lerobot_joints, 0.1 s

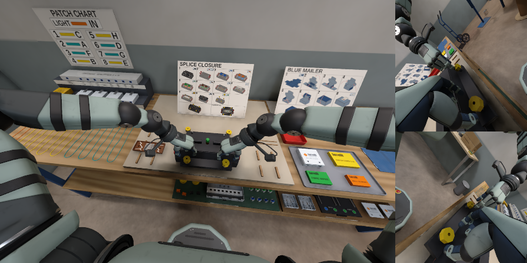R joints 137 34 39 117 14 -33 -92, 403 -80 122, -1 0 -100, -10 99 0, 27, tips 13 12 104, 13 67 105, 5 36 62, -9 34 55. L joints 138 38 39 122 16 -23 -84, 404 82 123, 0 -1 -100, -10 100 -1, 28, tips 13 -11 104, 13 -67 105, 5 -36 62, -8 -34 55. Torso joints 673. Base. Head 6 49. Camera 132 8 583, 65 7 -75, 10 -99 0
{"right_j1.pos": 136.7, "right_j2.pos": 34.4, "right_j3.pos": 38.5, "right_j4.pos": 117.1, "right_j5.pos": 13.9, "right_j6.pos": -33.0, "right_j7.pos": -92.4, "right_grip.pos": 34, "right_thumb_x.pos": 12.8, "right_thumb_y.pos": 11.6, "right_thumb_z.pos": 104.1, "right_index_x.pos": 12.9, "right_index_y.pos": 66.8, "right_index_z.pos": 104.9, "right_middle_x.pos": 5.5, "right_middle_y.pos": 36.3, "right_middle_z.pos": 62.3, "right_ring_x.pos": -8.8, "right_ring_y.pos": 33.8, "right_ring_z.pos": 54.9, "left_j1.pos": 138.3, "left_j2.pos": 37.9, "left_j3.pos": 39.0, "left_j4.pos": 122.3, "left_j5.pos": 15.8, "left_j6.pos": -23.2, "left_j7.pos": -84.0, "left_grip.pos": 34, "left_thumb_x.pos": 12.9, "left_thumb_y.pos": -11.4, "left_thumb_z.pos": 104.5, "left_index_x.pos": 12.7, "left_index_y.pos": -67.2, "left_index_z.pos": 105.3, "left_middle_x.pos": 5.4, "left_middle_y.pos": -36.2, "left_middle_z.pos": 62.3, "left_ring_x.pos": -8.1, "left_ring_y.pos": -33.6, "left_ring_z.pos": 55.3, "t1.pos": 672.6, "forward.pos": 0.0, "left.pos": 0.0, "turn_left.pos": 0.0, "pan.pos": 5.9, "tilt.pos": 48.8}

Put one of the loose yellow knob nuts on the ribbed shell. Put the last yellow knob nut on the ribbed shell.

{"right_j1.pos": 136.8, "right_j2.pos": 33.4, "right_j3.pos": 39.2, "right_j4.pos": 111.0, "right_j5.pos": 14.3, "right_j6.pos": -36.1, "right_j7.pos": -89.1, "right_grip.pos": 34, "right_thumb_x.pos": 12.9, "right_thumb_y.pos": 11.4, "right_thumb_z.pos": 104.0, "right_index_x.pos": 12.8, "right_index_y.pos": 66.7, "right_index_z.pos": 105.0, "right_middle_x.pos": 5.1, "right_middle_y.pos": 36.4, "right_middle_z.pos": 61.8, "right_ring_x.pos": -8.8, "right_ring_y.pos": 33.9, "right_ring_z.pos": 54.4, "left_j1.pos": 138.6, "left_j2.pos": 36.4, "left_j3.pos": 39.5, "left_j4.pos": 115.5, "left_j5.pos": 16.2, "left_j6.pos": -28.0, "left_j7.pos": -82.3, "left_grip.pos": 34, "left_thumb_x.pos": 13.3, "left_thumb_y.pos": -11.2, "left_thumb_z.pos": 103.7, "left_index_x.pos": 13.0, "left_index_y.pos": -67.5, "left_index_z.pos": 105.1, "left_middle_x.pos": 5.4, "left_middle_y.pos": -36.8, "left_middle_z.pos": 61.8, "left_ring_x.pos": -8.1, "left_ring_y.pos": -33.6, "left_ring_z.pos": 55.4, "t1.pos": 672.5, "forward.pos": 0.0, "left.pos": 0.0, "turn_left.pos": 0.0, "pan.pos": 5.9, "tilt.pos": 48.8}
